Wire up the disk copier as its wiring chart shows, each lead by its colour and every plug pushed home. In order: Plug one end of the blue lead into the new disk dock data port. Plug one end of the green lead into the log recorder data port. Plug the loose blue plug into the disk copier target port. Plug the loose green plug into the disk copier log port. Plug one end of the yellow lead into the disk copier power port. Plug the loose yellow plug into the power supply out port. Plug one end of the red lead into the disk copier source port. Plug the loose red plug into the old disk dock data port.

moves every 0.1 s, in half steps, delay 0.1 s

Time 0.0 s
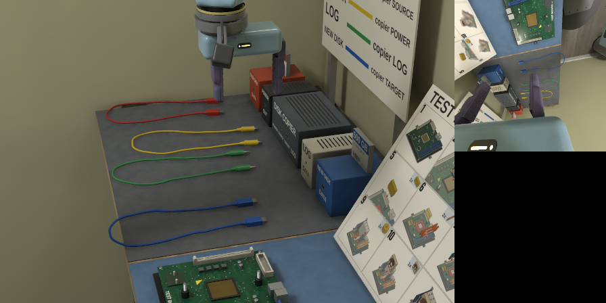C528 R499603477499600500403499474072e422535459

hold
B500500496
B501500487
B502500473
B503500460
B504500449
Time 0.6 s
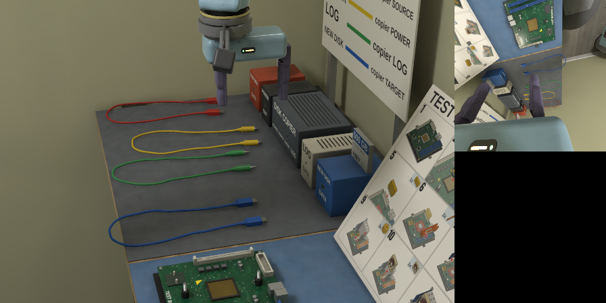C528 R501603471499600500402499479072e422535458

B505500440
B505501432
B505501427
B505501424
B505502424
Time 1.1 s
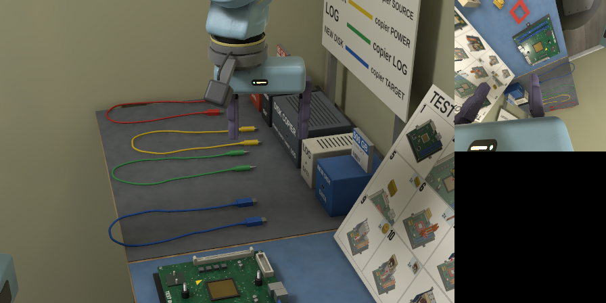C528 R505603445500600500400499504072e425535452

B505502428
B505501434
B504501440
B502502450
B501501462
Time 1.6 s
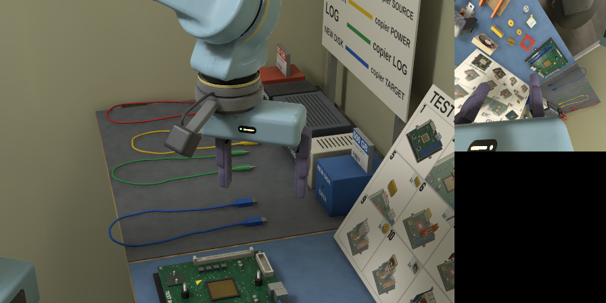C528 R502603418500600500404499529072e427535444

B501500475
B500500488
hold
hold
hold
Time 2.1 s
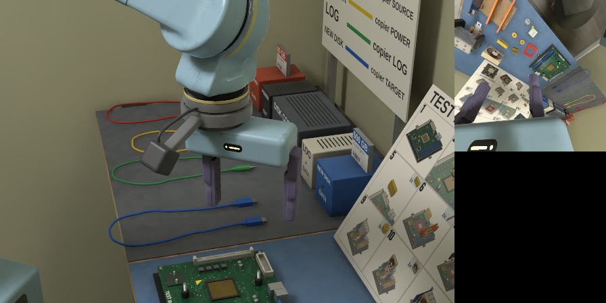C528 R500603411500600500406500535072e426535441

hold
hold
hold
R500506500e500506500
R500522500e500522500
R500538500e500536500
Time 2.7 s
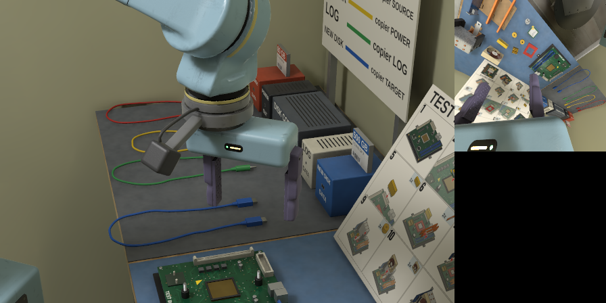C528 R500604411500600500406500535072e426537441

R500546500e500542500
R500548500e500542500
R500542500e500542500
R500528500e498536502
hold
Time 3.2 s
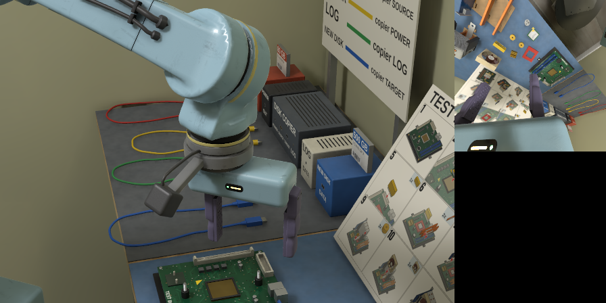C528 R500616411500600500406499535072e426548441

hold
hold
hold
hold
R500510518496490497461
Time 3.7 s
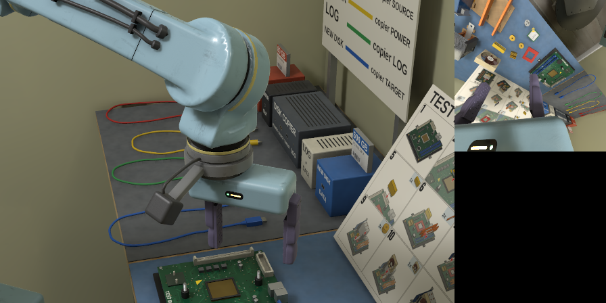C528 R500617411500600500406500535072e426549441

R503520535491478492500
R504526550488470489500
R503530552486468489500
R503532554486468489500
R503530554488468489500
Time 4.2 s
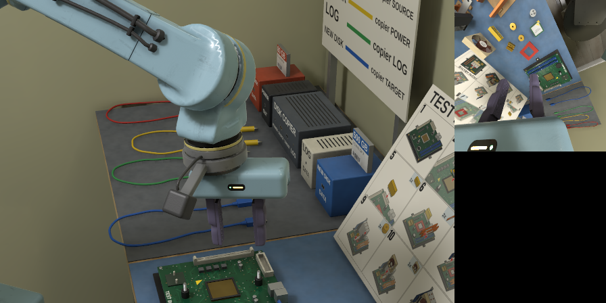C528 R501624423510599491401510509033e421546447

R503528554488468489500
R505530554488468487500
R505530554488468487500
R505530554486468489500
R505530556486468489500
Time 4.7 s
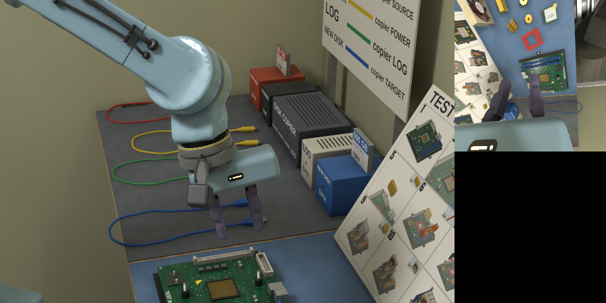C528 R502631436522596485404519481033e418545450

R505530556488468489500
R503530554488468489500
R503528556488468487500
R505528556488468487500
R505530556488468489500
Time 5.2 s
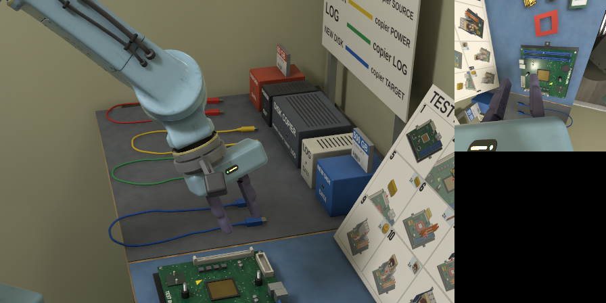C528 R503640453539590483419526447033e418544456

R505530556486468489500
R505528554486468489500
R503528554488470489500
R504526550490472490500
R503524546490474490500
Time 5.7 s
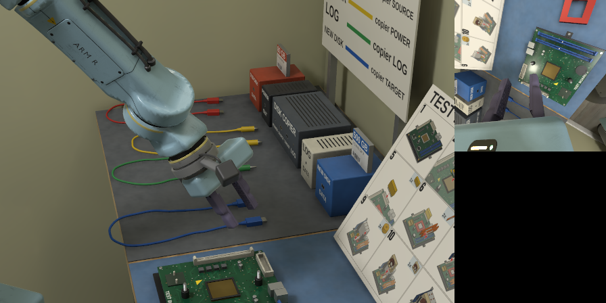C528 R503647466552585486438525426033e421545461

R502520539491478492500
R502520539491478494500
R502520537491478492500e518508510
R502520539491478492500e523510499
R503522542489476492500
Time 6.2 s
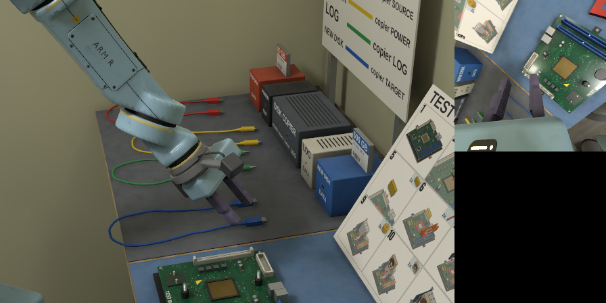C528 R504653477560579491458522412033e425547468

R504526550488472489500
R504528558488468487500
R502528558488468489500e542518507
R502528558488468489500
R504528558488468489500
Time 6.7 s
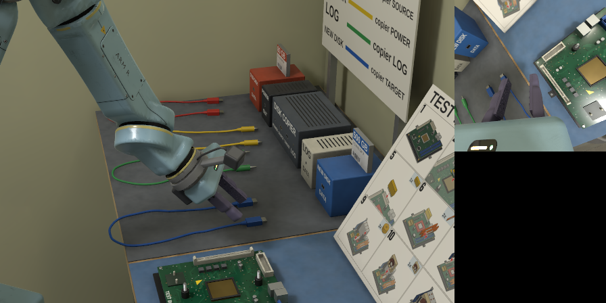C528 R505661493569572502488514402033e436552470

R502530560486466489500
R502530558486466487500
R503528556488468487500
R502524549489474492500
R500518539491480494500
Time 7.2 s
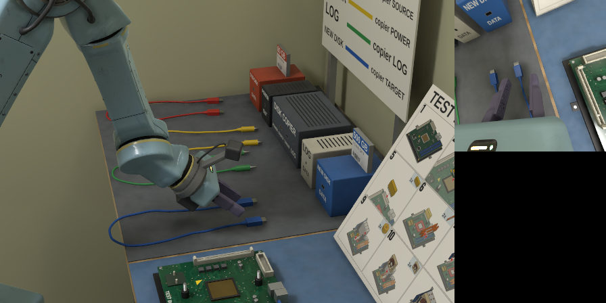C528 R505668508574565515518502402033e446559477

R500510518495488495500
hold
R500500500
hold
hold
hold
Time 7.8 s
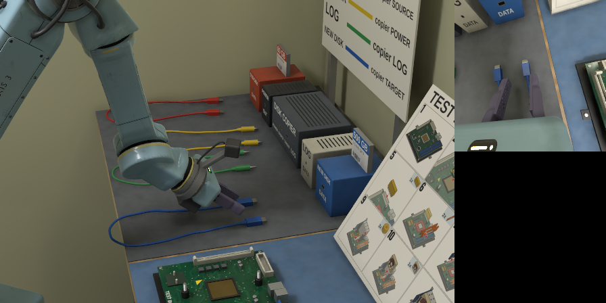C528 R505670511575564518523500403033e448561479

hold
R520510504
R535522507
R535532507502500502500e542530493
R522528505e543530482
R512516501e525518487
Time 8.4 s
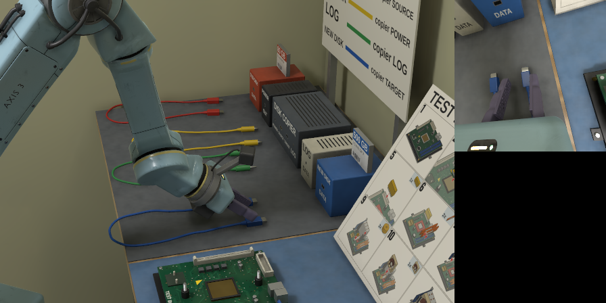C528 R511675512574565518523501403033e455566478

Re509506496
hold
hold
R500502500
R500504500
R500506500e509508494
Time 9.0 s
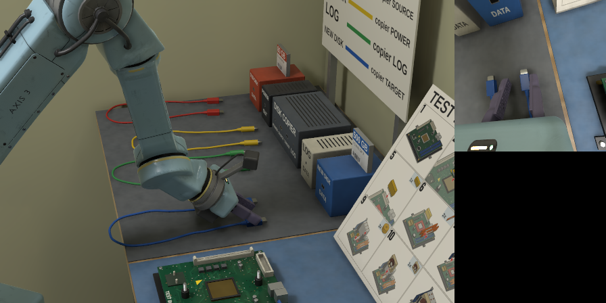C528 R512676512574565518523501403033e457567477

R500508500e512510490
R500508500e512510490
R500508502e512510492
R500508500e512510492
R500508500e512510490
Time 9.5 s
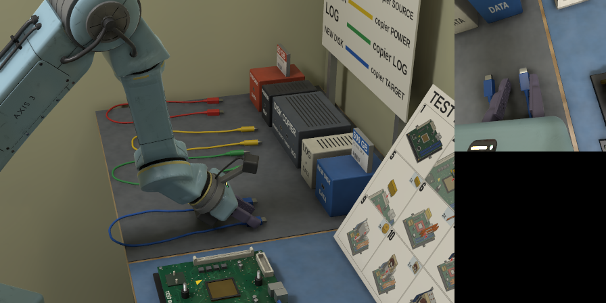C528 R512678512574565518523501403033e459569475

R500500500e500500502
hold
hold
hold
hold
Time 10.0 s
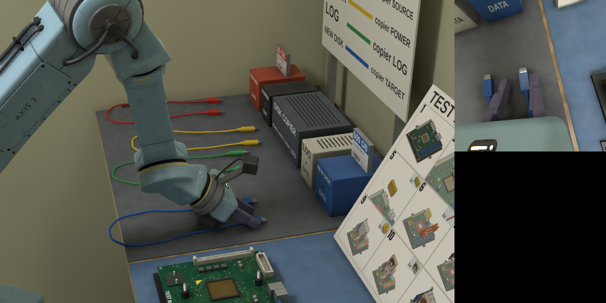C528 R512678512574565518523501403033e460570475

hold
R500500500500500500467
hold
hold
hold
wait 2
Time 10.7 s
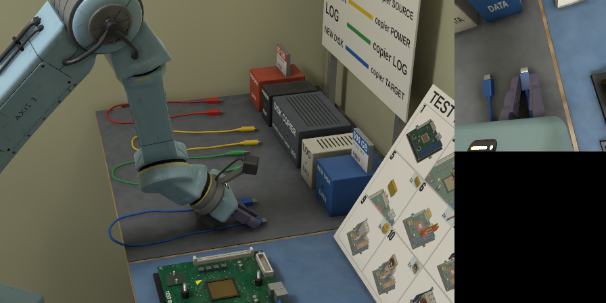C528 R512678512574565518523501403015e460570475

hold
hold
R505480503
R516460510
R542458525500498500500
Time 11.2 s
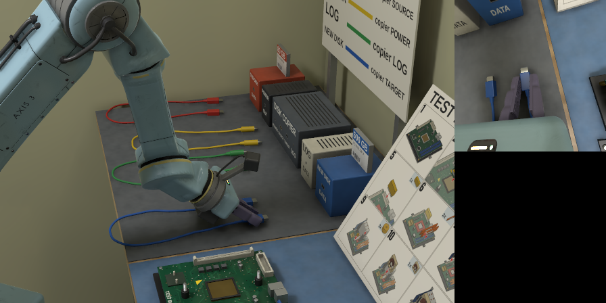C528 R513674513574564518523501403014e457567474

R567468539500496500500
R578478545500496500500
R573486542500496500500
R559496531
R541500519500498498500
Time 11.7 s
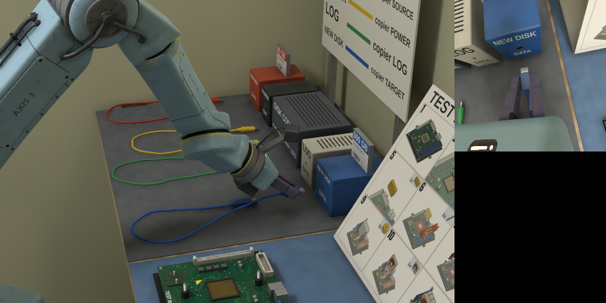C528 R530669523573565520526501403014e458569478

R519500508
R506500501
hold
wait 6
R502500500
R506500501500500502500
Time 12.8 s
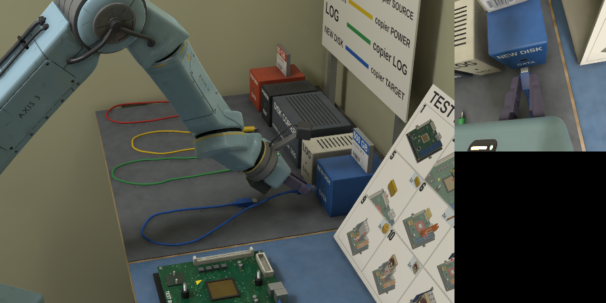C528 R534669525574564521526501404014e460571479

R510498500
R512498502
R512500502
R512502502
R512500502
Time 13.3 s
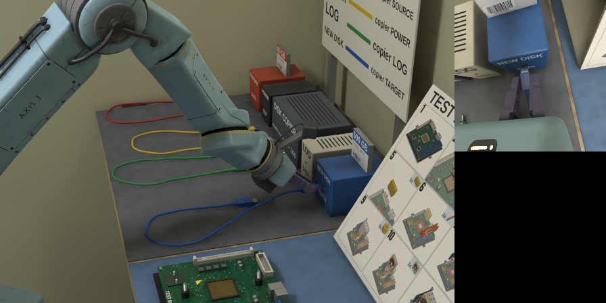C528 R536669525573565520526501404014e461572480

R509500504
R512500502
R514500503
R518500504
R520500504
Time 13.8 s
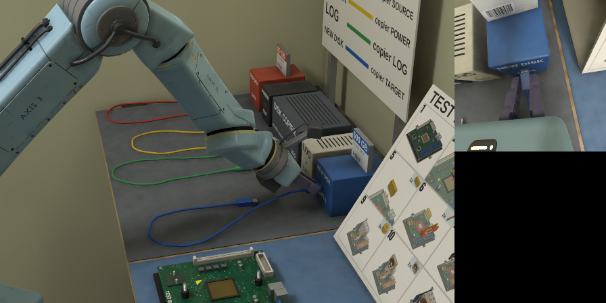C528 R538669526573565521527501404014e462573481

R523502505
R527502506
R525502505
R502502500500500500500
R502500500500500498500
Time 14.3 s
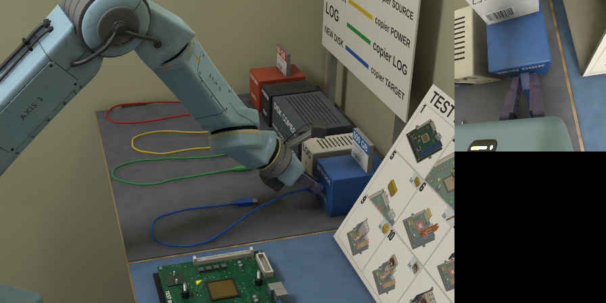C528 R539669526572566521527501404014e462574482

hold
hold
hold
hold
R500500498
R498500498
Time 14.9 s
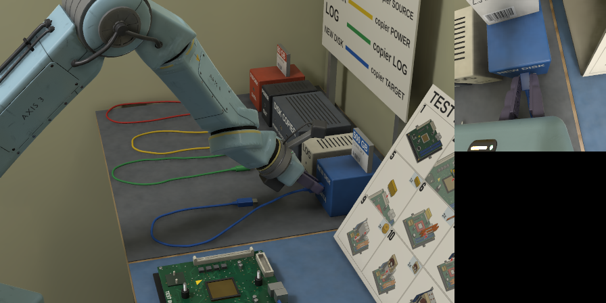C528 R539669526573566521527501404014e462573481

R496500497
hold
hold
R500500500
hold
hold
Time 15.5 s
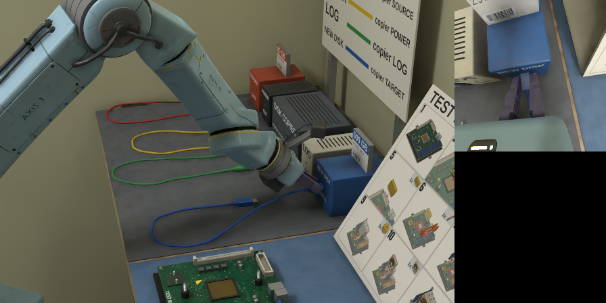C528 R539669526573565521527501404014e462573481

hold
R500500500500500500510
R500500500500500500509
hold
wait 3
R493480496
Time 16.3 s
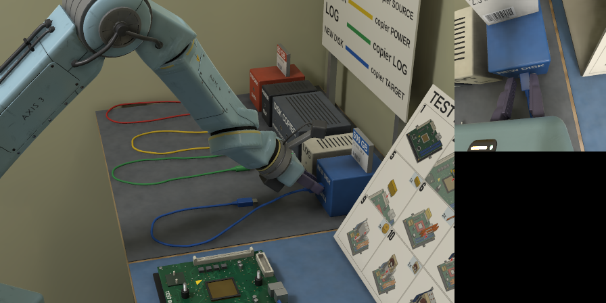C528 R539669526573565521527501404024e462573481

R483462494
R463456509500502498500
R448464532500504498500
R436478554500506500500
R431492565500506500500
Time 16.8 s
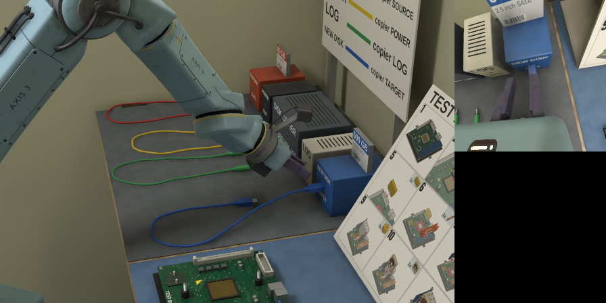C528 R530660530574565520525501403024e451565485

R430500569500506500500
R430502569
R430504569500504498500
R433510568498506498500
R438524563498506500500
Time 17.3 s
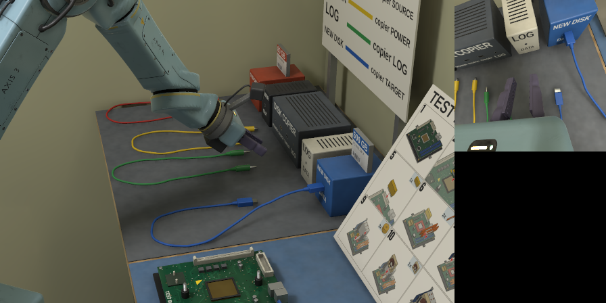C528 R511660548575564516521501402024e442565499

R448534552500504500500
R464532535500504500500
R479524522e506518522
R490512510
hold
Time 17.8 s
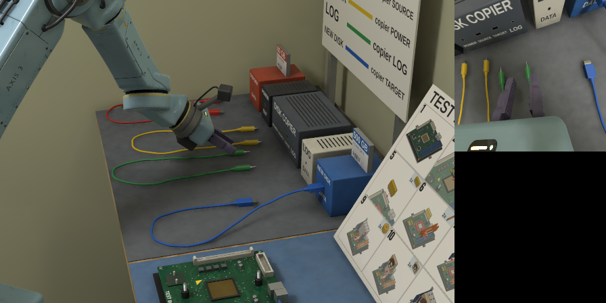C528 R501668558576564513517500402024e441570507

R500500500
hold
hold
hold
hold
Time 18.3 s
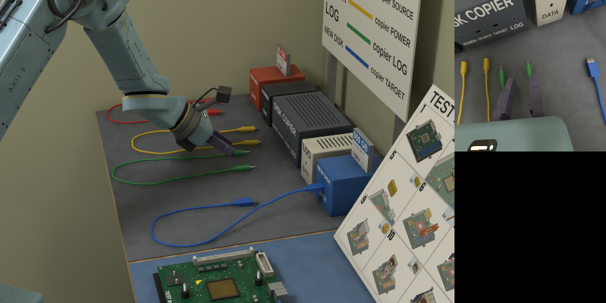C528 R501668559576564513517500402024e441570507

R514514501
R528526502
R531534500
R522532501
R512532501
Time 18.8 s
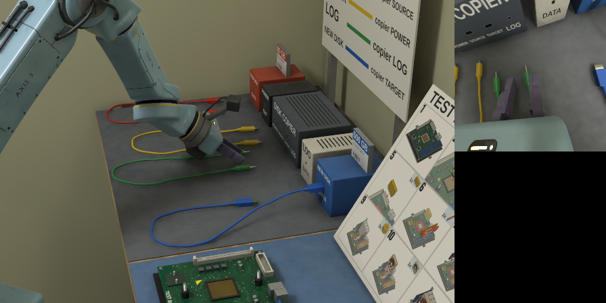C528 R506673559575564513517500401024e445573509

R504528501
R500514500502498498500
hold
R500500498500500500500
R500500500
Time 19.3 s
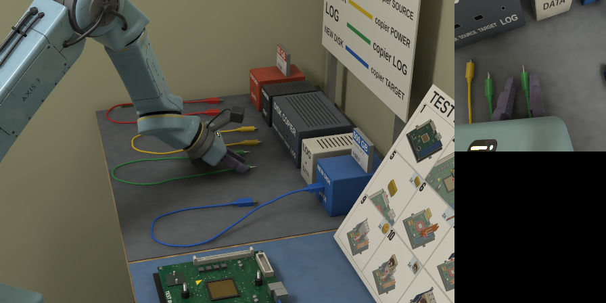C528 R507678559576564514518501402024e448577511

R500500500500500500476
hold
hold
hold
hold
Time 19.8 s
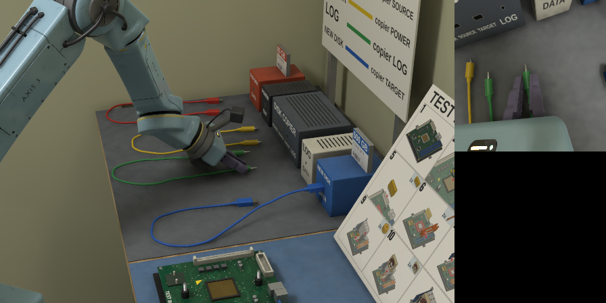C528 R507678559576564514518500402011e448577511

hold
hold
hold
R505480497
R515460489
R537458471500494500500
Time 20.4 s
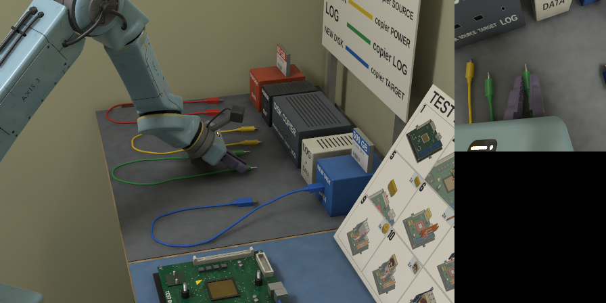C528 R507675558576564514518500402010e446575509

R560468456500488500500
R572480448500488502500
R569486453500490500500
R557496473500492500500
R539502490e525512481
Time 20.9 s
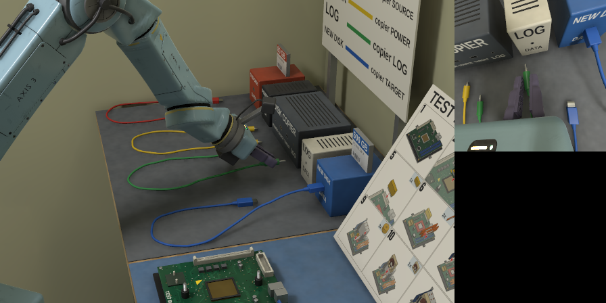C528 R522668548574564520526500403010e451572499

R518502500e514508491
R506500499
hold
hold
hold
hold
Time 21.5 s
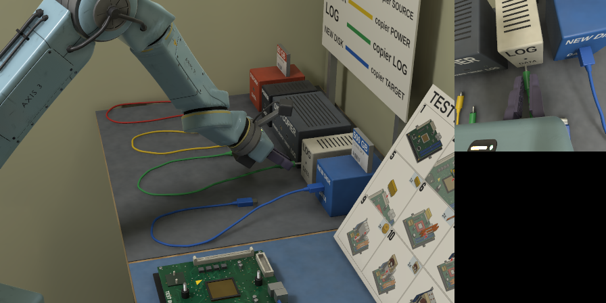C528 R527669547574564521528500404010e455574496

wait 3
R502500500
R506500499500498500500
R508502500
R510502500
R510500502
R510500502
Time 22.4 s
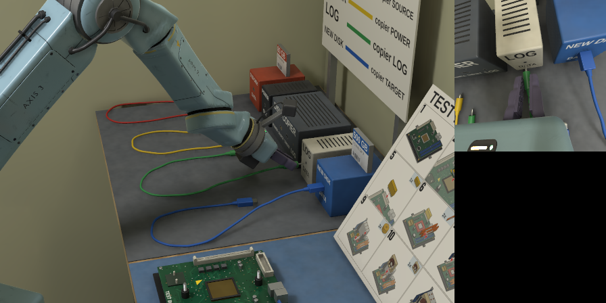C528 R530669547573564522528500404010e456575496

R509500504
R509500504
R512500502
R514500503
R516500503
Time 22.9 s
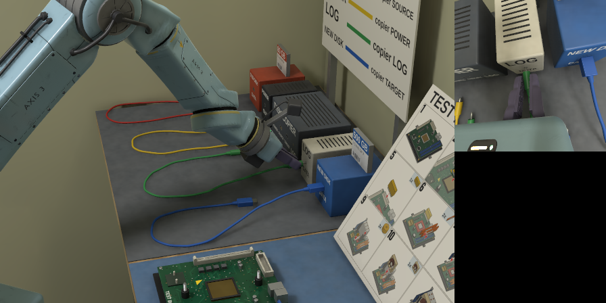C528 R532669548573564522528500404010e456576497

R516502503
R520502504
R522502505
R523502505
R523504505
